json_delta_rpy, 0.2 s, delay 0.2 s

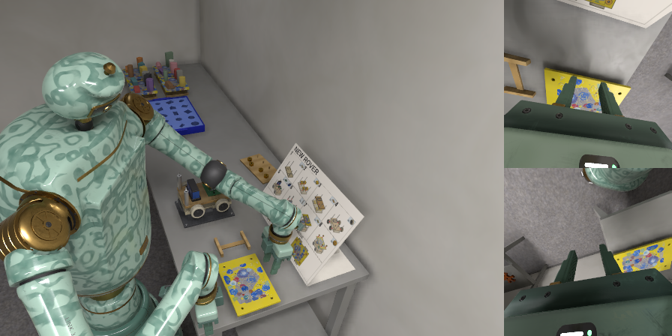R 371 -169 137, 6 3 -100, -39 92 1, 42. L 515 93 68, -11 -7 -99, 52 -86 0, 42. Base. Camera 499 -677 1008, -7 80 -59, 99 13 6

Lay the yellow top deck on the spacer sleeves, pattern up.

{"right": {"position": {"x": -1.6, "y": 48.0, "z": -20.8}, "rotation": {"roll": 0.4, "pitch": -0.6, "yaw": 2.1}}, "left": {"position": {"x": 0.0, "y": -0.1, "z": -0.5}}}
